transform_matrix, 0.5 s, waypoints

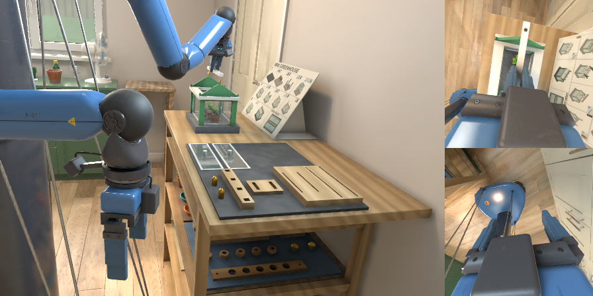R 225 -235 45, 0 0 -100, 0 -100 0, 94. L 280 728 241, -15 48 -87, 96 30 0, 13. Base. Camera 374 -694 393, -2 94 -33, 100 5 8
right matrix: 1.000 0.000 0.001 0.225 0.000 -1.000 -0.001 -0.235 0.001 0.001 -1.000 0.045; gripper: 0.094
left matrix: -0.258 0.955 -0.145 0.280 0.827 0.296 0.478 0.728 0.499 0.003 -0.867 0.241; gripper: 0.013
base: 0.000 0.000 0.000

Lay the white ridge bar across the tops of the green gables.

left matrix: -0.259 0.953 -0.160 0.280 0.825 0.304 0.476 0.728 0.502 -0.009 -0.865 0.231; gripper: 0.000
